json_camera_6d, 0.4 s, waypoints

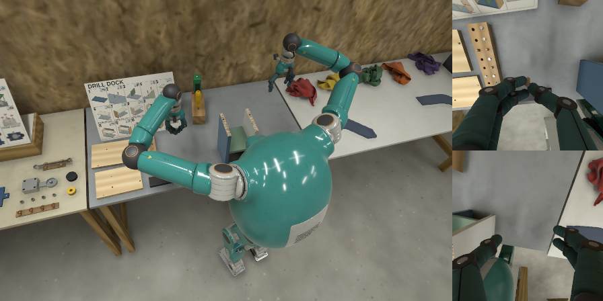R 254 -310 1382, -7 58 81, 85 -39 35, 84, tips 0 -51 146, 12 49 147, -12 50 147. L -230 -93 1339, -6 58 81, 99 -7 13, 0, tips 0 8 145, 12 -9 147, -12 -4 146. Base. Camera 1235, 7 -58 -81
{"right": {"position": [0.254, -0.310, 1.382], "rotation": [-0.520, -0.714, 0.469, 0.851, -0.389, 0.353], "gripper": 0.084, "thumb": [0.000, -0.051, 0.146], "index": [0.012, 0.049, 0.147], "middle": [-0.012, 0.050, 0.147]}, "left": {"position": [-0.230, -0.093, 1.339], "rotation": [-0.132, -0.810, 0.572, 0.989, -0.070, 0.129], "gripper": 0.000, "thumb": [0.000, 0.008, 0.145], "index": [0.012, -0.009, 0.147], "middle": [-0.012, -0.004, 0.146]}, "base": [0.000, 0.000, 0.000]}

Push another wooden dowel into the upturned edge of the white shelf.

{"right": {"position": [0.254, -0.310, 1.382], "rotation": [-0.520, -0.714, 0.469, 0.851, -0.388, 0.353], "gripper": 0.085, "thumb": [0.000, -0.051, 0.146], "index": [0.012, 0.050, 0.147], "middle": [-0.012, 0.050, 0.147]}, "left": {"position": [-0.104, -0.176, 1.276], "rotation": [-0.185, -0.800, 0.571, 0.980, -0.112, 0.161], "gripper": 0.000, "thumb": [0.000, 0.005, 0.144], "index": [0.012, -0.003, 0.145], "middle": [-0.012, -0.004, 0.146]}, "base": [0.000, 0.000, 0.000]}
